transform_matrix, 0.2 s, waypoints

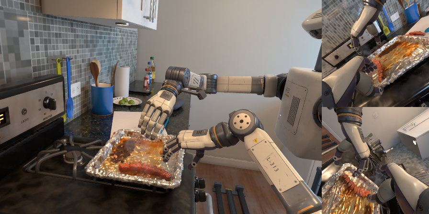R 576 171 177, 29 23 -93, 4 97 25, 60, tips 14 9 125, 21 84 126, 4 84 125, -12 85 122, -27 87 109. L 489 205 116, 30 -14 -94, -94 11 -31, 56, tips 14 -11 124, 21 -82 126, 4 -83 125, -12 -84 122, -27 -85 109. Camera 486 809 457, 12 -95 -29, -99 -14 8
right matrix: -0.955 0.037 0.294 0.576 0.108 0.967 0.231 0.171 -0.276 0.252 -0.928 0.177; gripper: 0.060; thumb: 0.014 0.009 0.125; index: 0.021 0.084 0.126; middle: 0.004 0.084 0.125; ring: -0.012 0.085 0.122; little: -0.027 0.087 0.109
left matrix: -0.147 -0.943 0.298 0.489 -0.984 0.110 -0.140 0.205 0.099 -0.313 -0.944 0.116; gripper: 0.056; thumb: 0.014 -0.011 0.124; index: 0.021 -0.082 0.126; middle: 0.004 -0.083 0.125; ring: -0.012 -0.084 0.122; little: -0.027 -0.085 0.109

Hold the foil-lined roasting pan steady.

right matrix: -0.947 -0.074 0.313 0.584 -0.026 0.988 0.155 0.173 -0.320 0.139 -0.937 0.156; thumb: 0.015 0.010 0.125; middle: 0.004 0.083 0.125; ring: -0.013 0.085 0.122
left matrix: -0.150 -0.943 0.298 0.489 -0.984 0.112 -0.139 0.204 0.097 -0.314 -0.944 0.116; gripper: 0.057; thumb: 0.015 -0.011 0.124; index: 0.021 -0.083 0.126
